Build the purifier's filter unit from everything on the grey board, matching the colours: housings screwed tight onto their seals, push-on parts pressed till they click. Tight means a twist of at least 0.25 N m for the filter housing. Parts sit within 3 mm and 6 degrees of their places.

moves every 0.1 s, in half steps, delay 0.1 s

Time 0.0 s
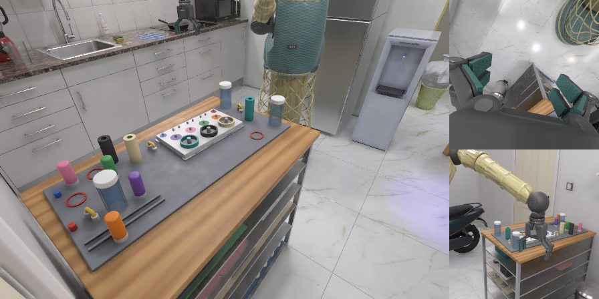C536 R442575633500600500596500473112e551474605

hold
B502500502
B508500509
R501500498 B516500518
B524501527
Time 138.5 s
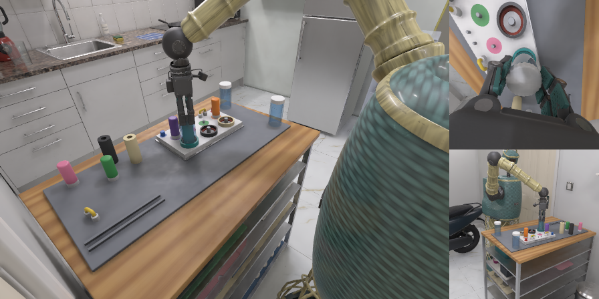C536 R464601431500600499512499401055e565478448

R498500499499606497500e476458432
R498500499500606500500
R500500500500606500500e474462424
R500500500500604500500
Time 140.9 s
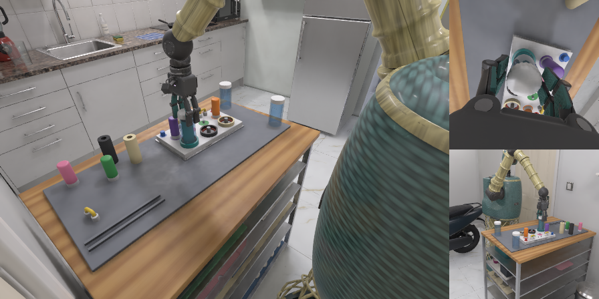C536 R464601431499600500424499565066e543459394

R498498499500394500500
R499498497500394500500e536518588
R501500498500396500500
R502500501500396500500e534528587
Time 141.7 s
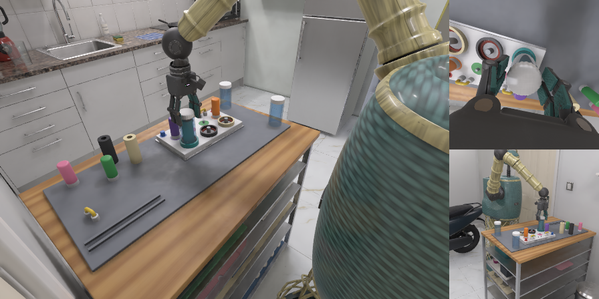C536 R464601431500600500437499423066e559468431

R501500498500396500500e524546573
R498500499500394500500
R500500500500396500500
R500500500500396500500e517550558
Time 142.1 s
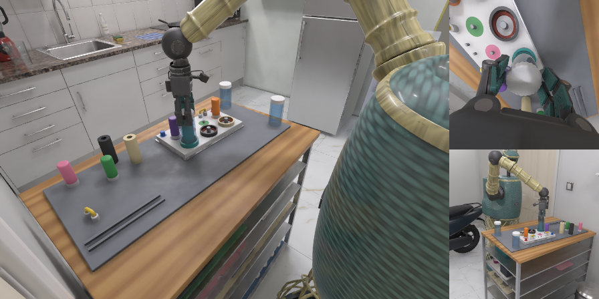C536 R464601431500600499511499401066e564478447

R501500498500394500500
R500502500500394500500e513550549
R500500500502396501500
R501500498502396501500e510548543
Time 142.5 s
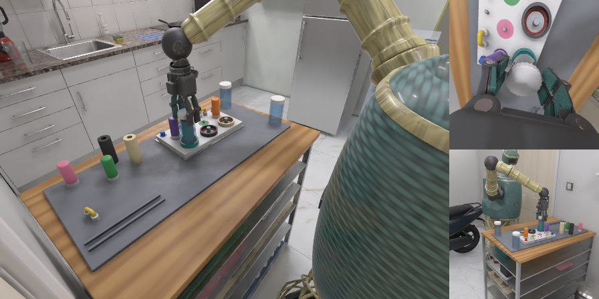C536 R464601432500600500579500439066e568488459

R499500497500394500500
R500502500500396500500
R500500500500396500500e507542530
R499500497500396500500
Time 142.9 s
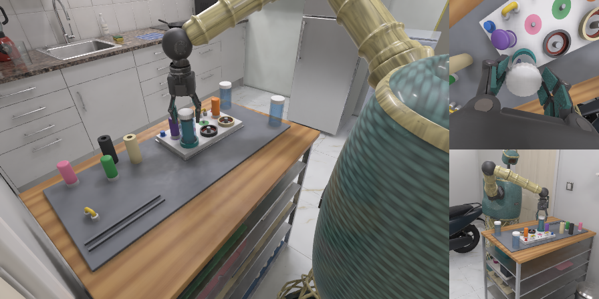C536 R464601432500600500599500514066e570498467

R499500497500396500500e504540527
R500500500500404500481
R500500500500444500500
R501500498500492500500
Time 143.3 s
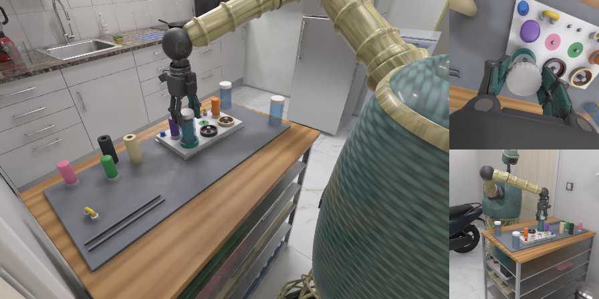C536 R464601431500600500565500576054e571506473

R501500498500546500500e497488492
R501500498500586500500
R501500498500604500491e495464475
R501500498500608500500
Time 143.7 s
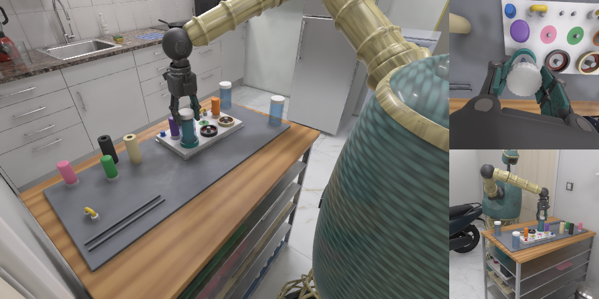C536 R464601431500600500590500544054e571503471

R501500498500608500500e493460470
R501500498500606500500
R501500498500604500500e489458465
R501500498500604500500
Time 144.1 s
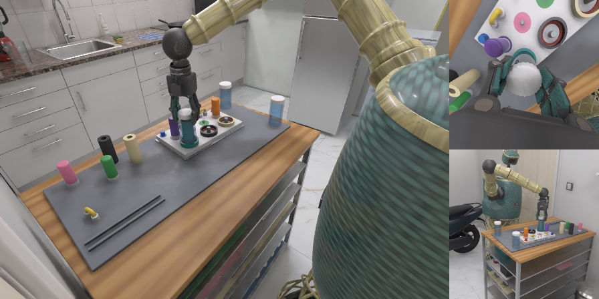C536 R464601432500600500594500466054e569495465

R499500497500606500500
R499500497499606497500e484454452
R499500497499604497500
R498500499498604499500e482456448
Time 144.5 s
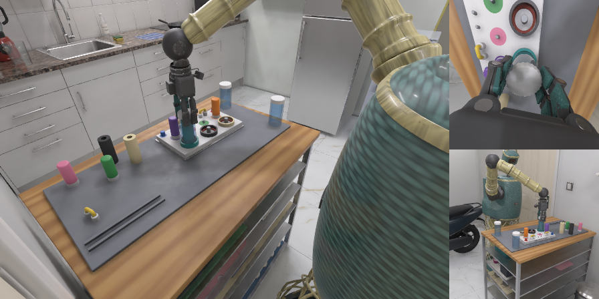C536 R464601431500600500541500409054e567485455

R498500499498606499500
R498500499498606499500e479458440
R498500499498604499500
R498500499500604500500e475460431
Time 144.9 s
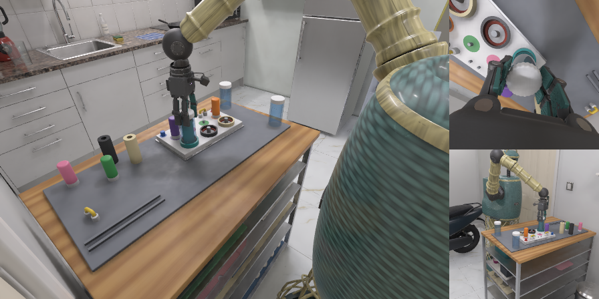C536 R464601431500600499464499407054e563475443

R498498499500606500500
R498498499500606500500
R498498499500604500500e469468419
R498498499500604500500
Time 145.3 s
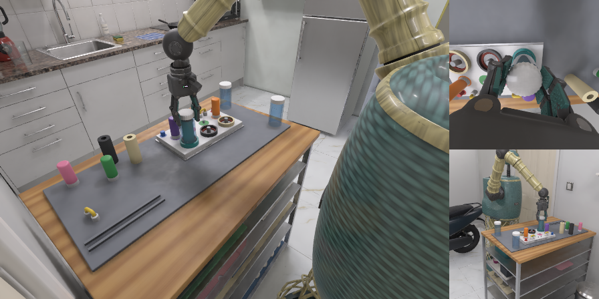C536 R464601431499600499408499461054e557466426

R498498499500606500500
R498498499501606498500e462480411
R498498499501604498500
R498498499501604498500
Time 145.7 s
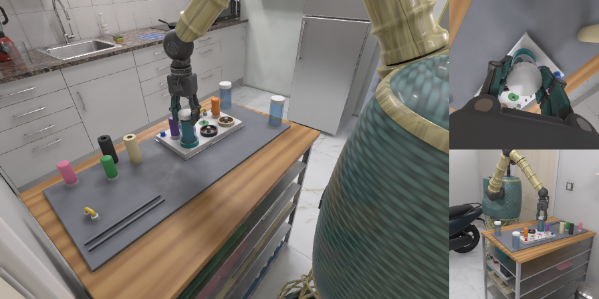C536 R464602431499600499408499539054e550461409

R498498499501604498500e459496409
R498498499501598498500
R498498499501560498500
hold
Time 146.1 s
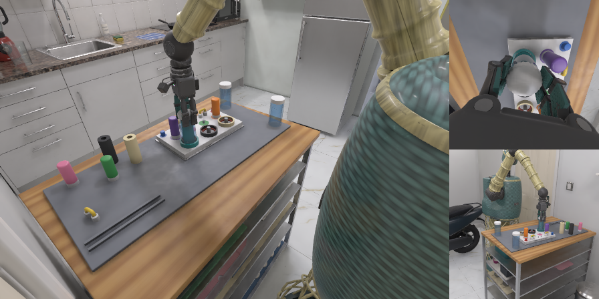C536 R464602431498600500453500588054e541460391

R500498500501502498500
hold
hold
hold
R499498497500498500512
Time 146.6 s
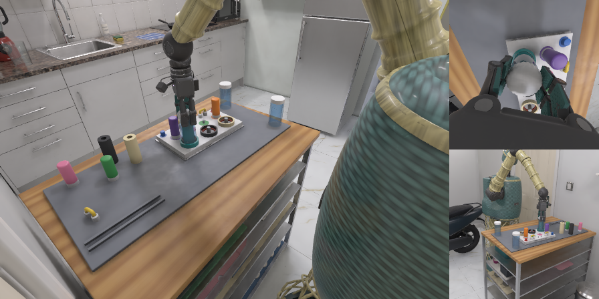C536 R464602431499600500461500592054e540460388

R499498497500496500500
R501498498500486500500
R503500499500450500500
R502502501500412500500e533500575
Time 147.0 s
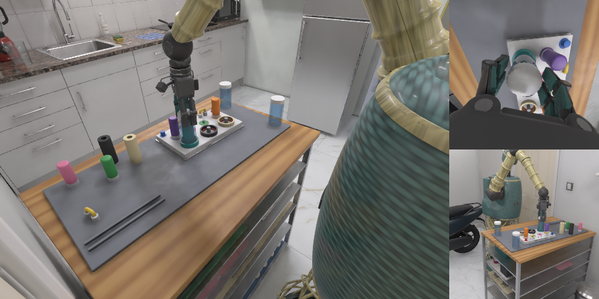C536 R464601431499600500457500590066e540460389

R501502503500398500500
R500500500500396500500e538508589
R499498497502394501500
R498498499502396501500e534518587
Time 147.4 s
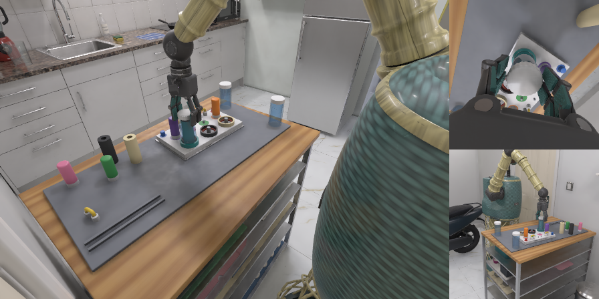C536 R464602431499600499408500540066e548461406

R500500500501396498500
R502500501500396500500
R501502498500394500500e532534586
R501500498500394500500
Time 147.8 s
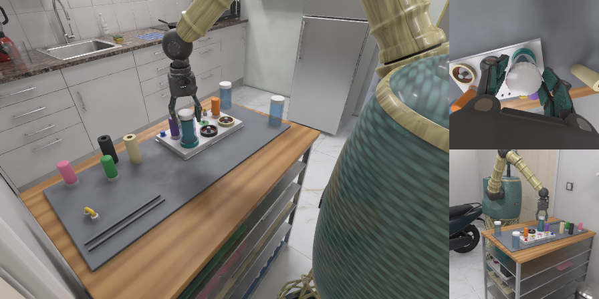C536 R464601431500600499407499462066e556465424

R500500500500398500500
R500500500500396500500e526544576
R498500499500394500500
R500500500500394500500e522550567
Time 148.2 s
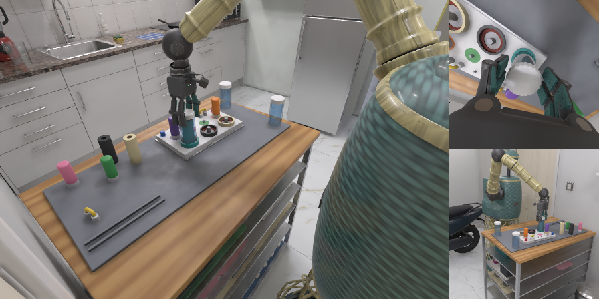C536 R464601431500600499462499407066e562473441

R501502498500396500500
R501500498500396500500e517550558
R498500499502396501500
R500502500502394501500e513548549
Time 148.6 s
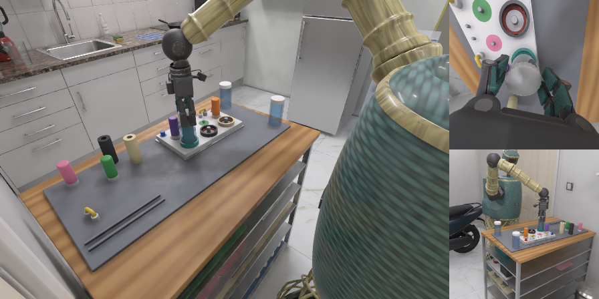C536 R464601431500600499540499408066e566484454

R501500498500394500500
R500500500500396500500
R500500500500396500500e509546536
R499500497500396500500
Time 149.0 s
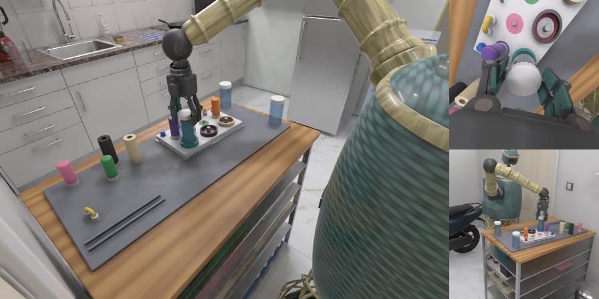C536 R464601431500600500594500465066e569494464

R500500500500396500500e507544530
R500500500500394500500
R499500497500396500500e504540527
R499500497502404501480
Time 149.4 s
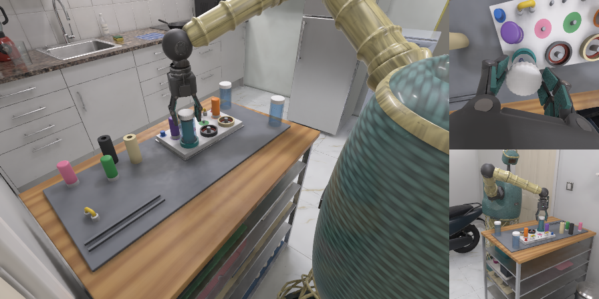C536 R464601431500600500591500542066e571503471

R500502500502442501500
R500500500500492500500
R500500500500548500500e499488493
R500500500500590500500
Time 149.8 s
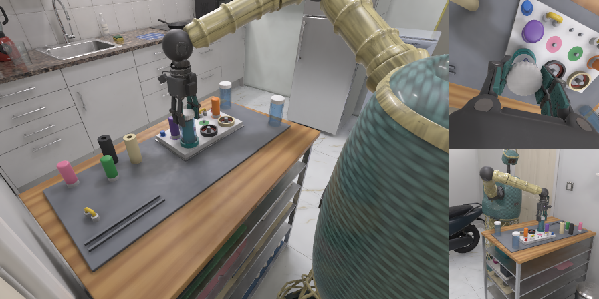C536 R464602431500600500565500576054e571507473

R500500500498606499492e494464477
R500500500500608500500
R500500500500610500500e495460470
R500500500500608500500
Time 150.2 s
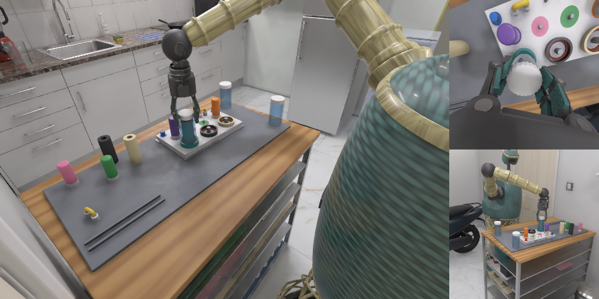C536 R464602431500600500599500513054e570500468

R501500498500608500500e493458465
R501500498500608500500
R501500498500608500500e489452456
R501500498500608500500
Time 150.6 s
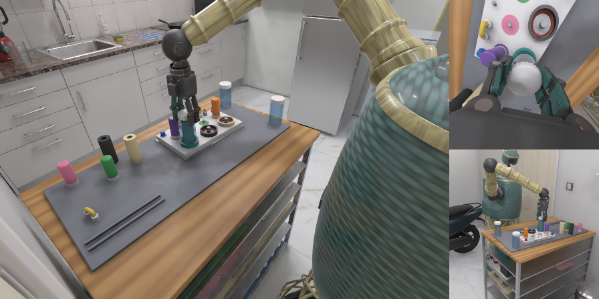C536 R464602431500600499577500437054e568491461

R501500498500608500500e485452450
R501500498501610498500
R501500498499608497500
R501500498499606497500e477454435
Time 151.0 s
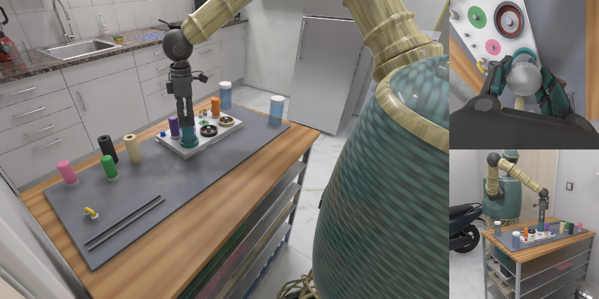C536 R464602431499600499506499400054e565480450

R501500498498606499500
R501500498498608499500e474456428
R501500498498608499500
R501498498500604500500e471464425
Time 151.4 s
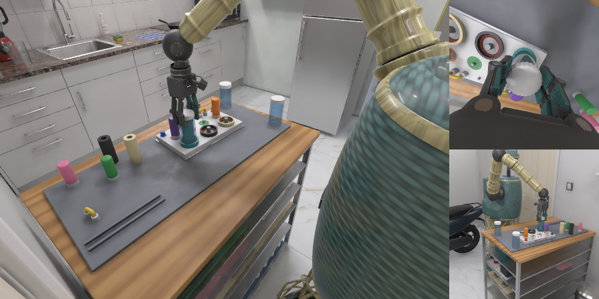C536 R464602432499600499432499427054e560470435

R501498498501580498500
R501498498501556498500
R499498497501546498500
R499498497501542498500
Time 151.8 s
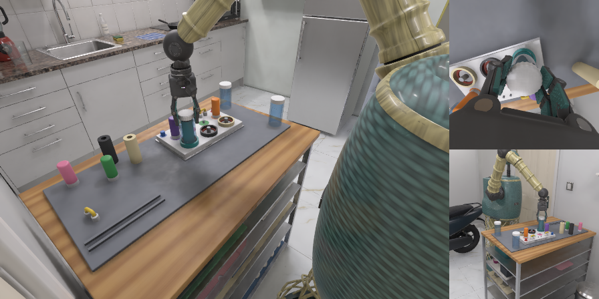C536 R464602432499600499402499480054e555464422

R499498497501542498500
R499498497500544500500e488492467
R499498497500546500500
R500500500500486500500
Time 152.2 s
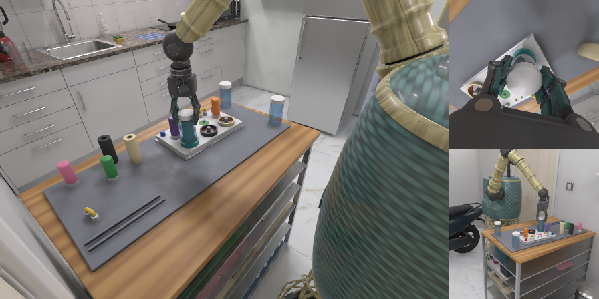C536 R464602431499600499401499511054e551462414

hold
hold
hold
hold
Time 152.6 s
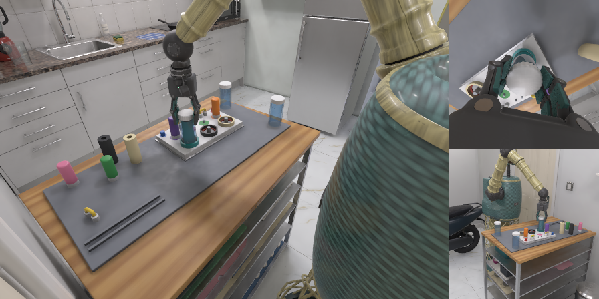C536 R464602431499600499400499506054e552463415

R500500500500502500500
R500500500500506500500
R500500500500512500500
R498500499500514500500
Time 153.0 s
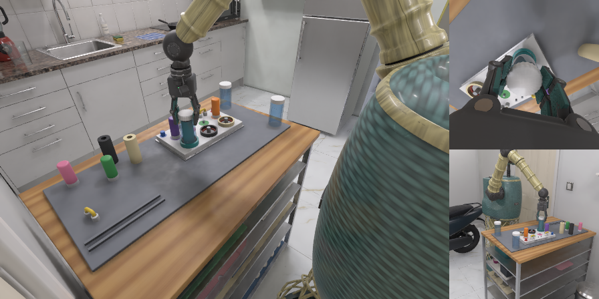C536 R464602431499600499400499507054e552463415

R500500500500512500500
hold
hold
R500498500500500500500
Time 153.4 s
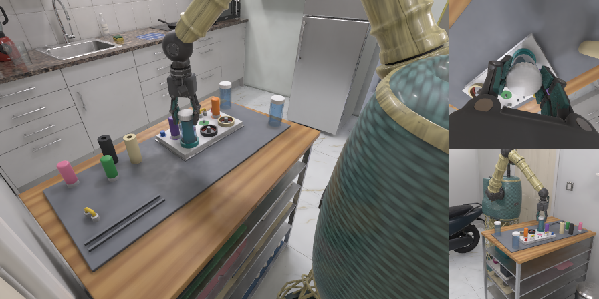C536 R464602431500600499401500511054e551462414

R500498500500494500510
R500498500500492500500
hold
hold
